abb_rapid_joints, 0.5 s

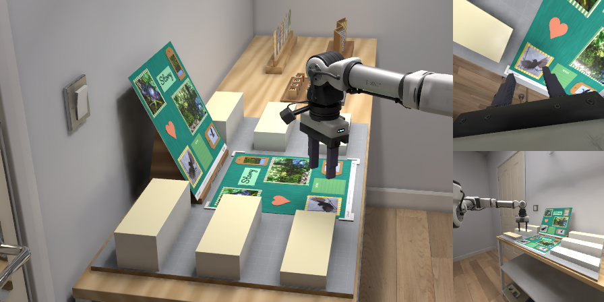R joints -56 101 90 104 79 87 100, 738 31 115, 1 0 -100, 53 -85 0, 50. Torso joints 615. Base. Camera 870 1349 746, 5 -91 -41, -100 -4 -3
MoveAbsJ [-56.0,101.3,89.7,103.6,79.3,87.3,100.3], vmax, fine, tool0;
g_MoveTo 50.1;
Set_torso [615.3];
Set_base [0.0,0.0,0.0];

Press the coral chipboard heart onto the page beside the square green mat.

MoveAbsJ [-64.6,103.9,85.4,112.5,75.4,89.1,99.4], vmax, fine, tool0;
g_MoveTo 69.7;
Set_torso [613.6];
Set_base [0.1,0.0,0.0];
